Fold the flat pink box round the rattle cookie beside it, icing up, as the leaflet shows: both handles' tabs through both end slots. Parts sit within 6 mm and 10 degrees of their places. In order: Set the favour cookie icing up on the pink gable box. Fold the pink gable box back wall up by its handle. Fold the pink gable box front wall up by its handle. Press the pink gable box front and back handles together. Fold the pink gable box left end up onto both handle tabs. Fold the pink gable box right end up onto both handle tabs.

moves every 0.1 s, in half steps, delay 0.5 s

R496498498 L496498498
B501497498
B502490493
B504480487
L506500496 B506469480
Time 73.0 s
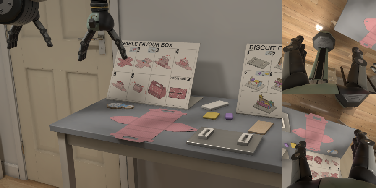C516 R466554563499600500401499513126t500425645i523574647m500574647r477574647e487454497 L394546599499600500599501486126t500576645i523426647m500426647r477426647e324452574

B508460474
R508502497 B509453470
B509447466
B510444464
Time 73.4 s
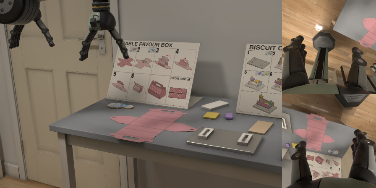C516 R469554562500600499401500515126t500425645i523574647m500574647r477574647e489454496 L398546599500600500599500485126t500576645i523426647m500426647r477426647e327452574

B510443462
B510442462
B510444463
B509449467
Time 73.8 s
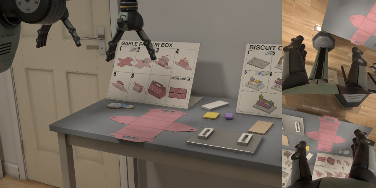C516 R494554553499600499403499523126t500425645i523574647m500574647r477574647e506454486 L427546595499600500597501477126t500576645i523426647m500426647r477426647e351452577

B508455470
B507461475
B506470481
B504481487
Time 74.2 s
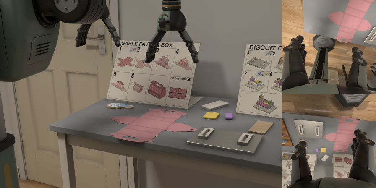C516 R527554537499600500406499534126t500425645i523574647m500574647r477574647e531454469 L465546586499600500594501466126t500576645i523426647m500426647r477426647e387452577

B502491493
hold
hold
hold
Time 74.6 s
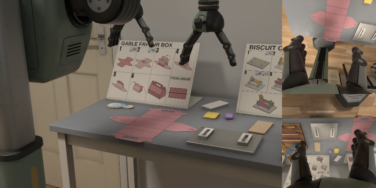C516 R551554522499600500409499542126t500425645i523574647m500574647r477574647e550454454 L493546577499600500591501458126t500576645i523426647m500426647r477426647e416452574

hold
hold
hold
hold
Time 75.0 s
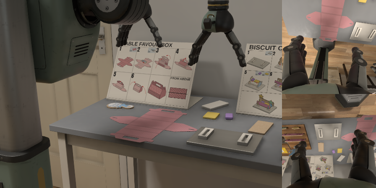C516 R554554520499600500410499543126t500425645i523574647m500574647r477574647e554453449 L498546575499600500590501456126t500576645i523426647m500426647r477426647e423452573

R494496499
hold
hold
Li500497499r500497499
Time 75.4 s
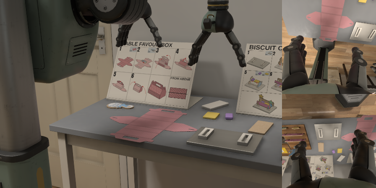C516 R555554519499600500410499544126t500425645i523574647m500574647r477574647e554454449 L498546575499600500590501456126t500576645i523426647m500426647r477426647e424452573

Li500489495r500489495
Li500482491r500482491
Li500481489r500481489
Li500484490r500484490
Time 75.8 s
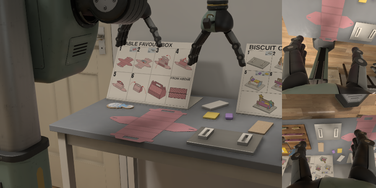C516 R554554520499600500410499543126t500425645i523574647m500574647r477574647e554454449 L498546575499600500590501456126t500576645i523426647m500426647r477426647e424452573

Li500489491r500489491
Li500491493r500491493
hold
Lt500499500m500501500
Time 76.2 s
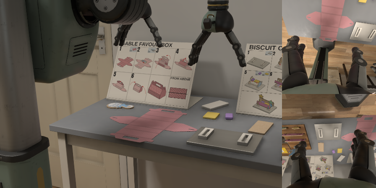C516 R555554519499600500410499544126t500425645i523574647m500574647r477574647e554454449 L498546575499600500590501456126t500576645i523413641m500426647r477413641e424452573

R511498496508496497500 L494506508500494500500t500496500m500504500
R528500493521492494500 L488516521500486500500t500492500m500508500
R538502490529488492500e505552416 L485524531500480500500t500490500m500510500
R544504488532486493500e495554411 L486526533500478500500t500489500m500511500
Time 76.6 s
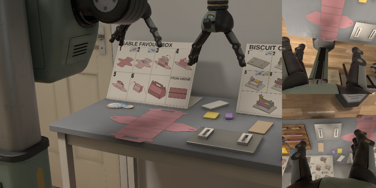C516 R555554519499600500410499543126t500425645i523574647m500574647r477574647e554454449 L498546575499600500590501456126t500576645i523399631m500426647r477399631e424452573

R543502490532486493500 L483526534501476498500t500491500m500511500
R542502492531486491500 L483526534501476498500t500492500m500511500
R541504493530486493500 L482526536500478500500t500494500m500511500
R545512500538476496500 L480532546500472500500t500494500m500511500
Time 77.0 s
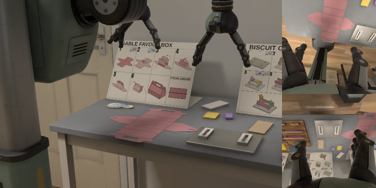C516 R559554519501600510408497540126t500425645i523574647m500574647r477574647e555458443 L496548578499600500593501463121t500570645i523397629m500432647r477397629e423453575

R550522511547462499500 L476544557500462500500t500494499m500511497
R548530519550456498500 L475550566501458498500t500493499m500511493
R508536539528456498500 L471558577501450498500t500492499m500504498
R451542568499458497500 L464568592500442500500t500491500m500504496
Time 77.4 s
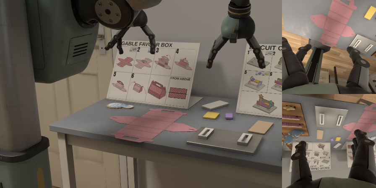C516 R569555518504594534404494528126t500425645i523574647m500574647r477574647e552469423 L494554586499600500598501480097t500560646i523397629m500445647r477397629e421458580

R424540579483464494500 L464568592500444500500t500491497
R426536571479470492500 L468560580501450498500t500491493m500502497
R431530560481474493500 L470552570503454499500t500496500i500501501m500510497r500501501
R436528553483476494500 L473548565502458501500t500499499i500501500m500500499r500501500
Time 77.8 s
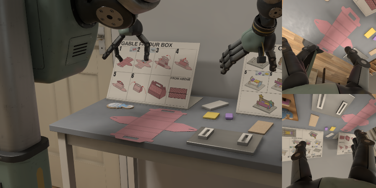C516 R579561522491578562400491498126t500425645i523574647m500574647r477574647e548476413 L489565599500600500600500509076t500553645i523397629m500459643r477397629e419465587

R440528551483476494500e539644617 L475548561500458500500t500497498m500500499
R439528552484474492500e524598623 L475550561501460498500t500489497i500502501m500508498r500502501
R435524560486474489500e516560626 L476552559503462499500t500498496i500498498m500497501r500498498
R434526557486476489500e511524619 L475552557502464501500i500498498r500498498
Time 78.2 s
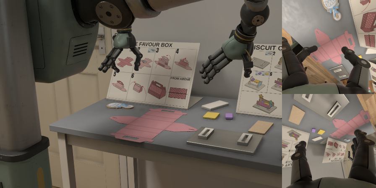C516 R564570538479585548404492472126t500425645i523574647m500574647r477574647e562490427 L482579618500600499588500548064t500543642i523397629m500461640r477397629e416478594

R438526554486476489500e506492614 L477554551500466500500i500498498r500498498
R429532563485472486500e499476635 L483574539501474498500i500498498r500498498
R417538575482466482500e483470663 L489596523503484499500i500495495
R409542582483462480500e466466670 L493584510503492499500e525580485
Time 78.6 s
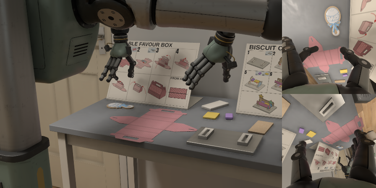C516 R551576549476591534411493455126t500425645i523574647m500574647r477574647e571517449 L477590632500600500568500573053t500538640i523402633m500467638r477402633e416488597

R404544582484462479500e443456672 L496554503e520558487
R406548579486464478500e423448667 L496524498e513530491
R410554574491464478500e404448651 L495504496r500496497e510512494
R433572556494472481500e408466620 L495498496500500500500e510504494
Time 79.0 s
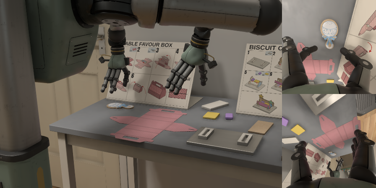C516 R536584563479596518422495438126t500425645i523574647m500574647r477574647e572518476 L473606642500600500550500586060t500540638i523404635m500462640r477404635e419501597

R459588533496482489500e427498580 Le510504494
R482580514498492495500e457526543 Lr500496496
R495554502e480530517 Lr500496496
R497528496
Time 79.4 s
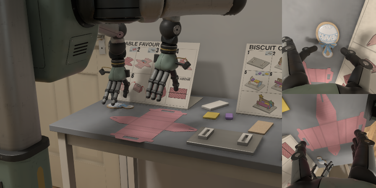C516 R517594581492600502442497419126t500425645i523574647m500574647r477574647e561508513 L473616644500600500548500588061t500540638i523403634m500461640r477404635e423513595

hold
R497498496502500501500
hold
hold
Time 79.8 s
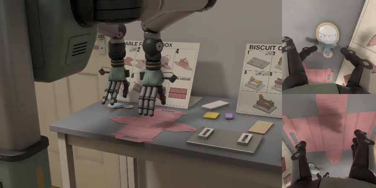C516 R509611588500600498452499412126t500425645i523574647m500574647r477574647e545506532 L473616644500600500548500588061t500540638i523402634m500461640r477401632e423513595

hold
L496496494
R497498496
L495496496
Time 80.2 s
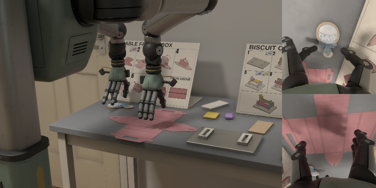C516 R509613587500600499452499412126t500425645i523574647m500574647r477574647e545508532 L473616644500600500548500588061t500540638i523402634m500461640r477401633e423513595

hold
hold
R499502497 L498504495
R499508497 L498514490
R499520497 L498526490500502500500
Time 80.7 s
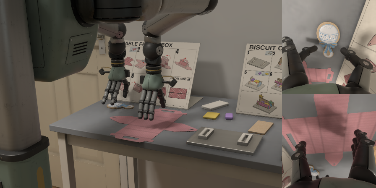C516 R509613587499600499452499412126t500425645i523574647m500574647r477574647e545508532 L473616643500600500548500588061t500540638i523402634m500461640r477401633e422512595

R499528497 L498534495
R499532497 L499530497
R499532497 L497520496
R499522497 L495508496
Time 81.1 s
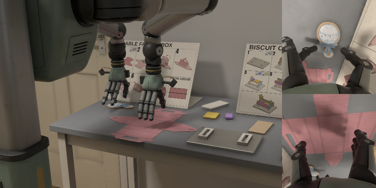C516 R509614587499600499452499412126t500425645i523574647m500574647r477574647e545508532 L473617643500600500548500588061t500540638i523402634m500461640r477401633e422512595

R497512496
R498504499
hold
R498504499 Lt500500501
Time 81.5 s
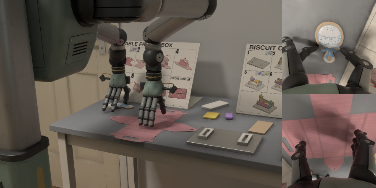C516 R509621587499600499452499412126t500425645i523574647m500574647r477574647e544512532 L473624642500600500549500587061t500540638i523402634m500461640r477401633e425518593

Lm500499501
Lt500498498m500501498
R498504499 L497506496t500495493m500505493
hold
R498504499499500502500 L495504496m500505493
Lt500497501m500503501r500496497
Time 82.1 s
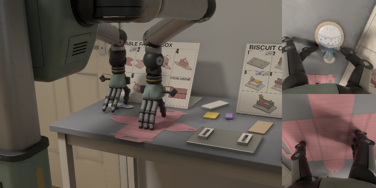C516 R509623587499600499452499412126t500424645i523574647m500574647r477574647e544514532 L473624642500600500549500587061t500541638i523402634m500462640r477401633e425518593

Lt500498504i500497497m500505502r500498498
Lt500498504i500498499m500506500r500500499
Lt500497501i500499499r500502502
Lt500496499i500499499r500505504
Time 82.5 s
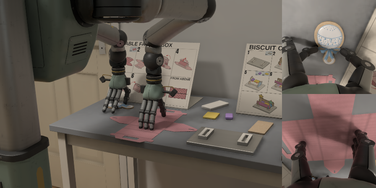C516 R509623587499600499452499412126t500424645i523574646m500574646r477574646e544514532 L473625642500600500549500587055t500538633i523402634m500465634r477401633e425519593

hold
Li500503502r500502501
Rr500499500
R494504495498500499500i500499500m500499500 L497500496
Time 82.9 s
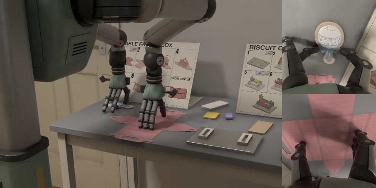C516 R509623587499600499452499412126t500424645i523574646m500574646r477574646e544514532 L473624642500600500549500587052t500537635i523402634m500467634r477401632e425519593

R491504491 L497498496i500502502r500495496
R483504485r500499501 L497496496
R474504476500502500500t500502501 L497494496
R468504469500504500500 L495492496t500496498i500498499
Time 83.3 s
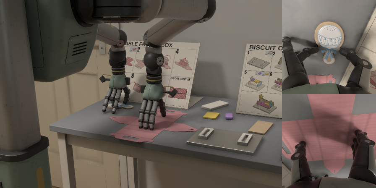C516 R509623587499600499452499412126t500424645i523574646m500574646r477574646e544514532 L473624642500600500549500587052t500536634i523404634m500467634r477407637e425519593

R466504465500506500500 L495490496m500506497
R466504465500506500500t500503501r500501500 L496488498
R467506464500504500500i500501501m500500501 L497484496t500495499i500499499m500508497r500498499
R469506467500504500500 L498472495500498500500t500494498m500509497r500499499
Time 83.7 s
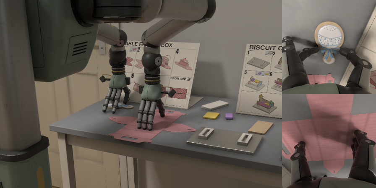C516 R507623585499600499452499413126t500423644i523573646m500573646r477573647e544514532 L473624642500600500549500587051t500536634i523405636m500467634r477406636e425519593

R474506472t500503502m500500501 L498462495500496500500t500493498i500500499m500510497
R481506480500502500500r500499500e496502505 L502464483500482500500i500500499m500511496r500501501
R486504484500502500500 L502474468500466500500t500492497i500499500r500504503
R490500488t500503501i500500499 L507484459498452499500t500491497m500512495r500505503
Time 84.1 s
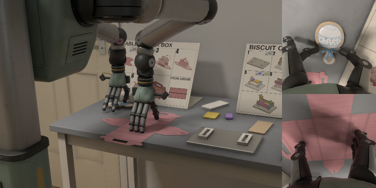C516 R500623579499600499448499414126t500423644i523574646m500574646r477574647e544515531 L473622642500600500549500587050t500536633i523405636m500468633r477406636e424517594

R495494493 L508494453497444501500i500498499m500513495r500503502
R498480495t500504501m500500499 L509500444497436501500t500490496i500501501m500514494r500503502
R506464496 L513500437497428501500t500489496i500504503m500515494r500505503
R531448495t500499500 L514496435498422499500
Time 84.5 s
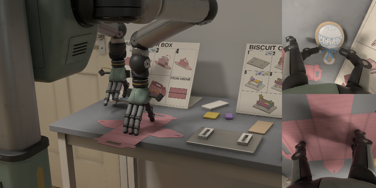C516 R496623574499600499447498415126t500423645i523574648m500574647r477574647e545516531 L474616640500600500540500592050t500536633i523409639m500468633r477405636e421512596

R560438491t500497499 L513498433498420499500t500488496i500502501m500517494e488516503
R588442487 L513498433498420499500t500488495i500501500r500504502e493506501
R607452486501500498500 L515498432498420499500r500505502e504500500
R613456484 L515498432496420498500e503502499
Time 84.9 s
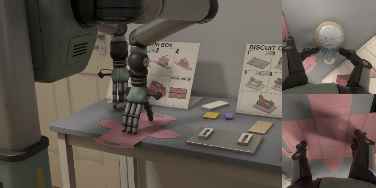C516 R495620573499600499446498416126t500427646i523574647m500573647r477573647e545514531 L476615629500600499496501600050t500536633i523407638m500468632r477409639e416512598

R613458484 L515500434496420498500i500497498r500505502e504516497
R605458486 L512498435498420499500e504524495
R593462487 L513498433498420499500r500503502e510514494
R570472489501500498500e513474469 L515498434498420499500e515502492
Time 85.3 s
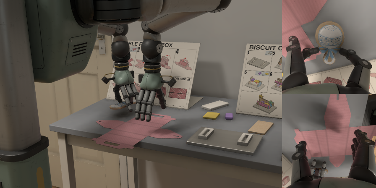C516 R511608572499600499446499416126t500425645i523574647m500574646r477573647e553506523 L480614615501600499440502580050t500536633i523414642m500468632r477415642e412515600

R544484492e504472487 L513500433499420497500e519496494
R519490498e498484499 L512500435499422497500e520500492
Re498496504 L512496439499426497500e528500489
L510498443498430499500e527506486
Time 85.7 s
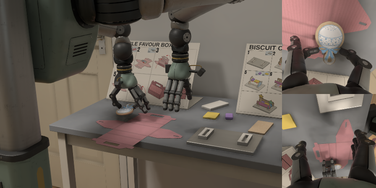C516 R535599569499600500446499416126t500425645i523574647m500574646r477573647e563500508 L483615600503600499405503531050t500536633i523415643m500468632r477420644e412517599

L508498451498438499500e528496487
L508500457500448500500e524500487
L507500463501456498500e521506488
L506502470501464498500e517514488
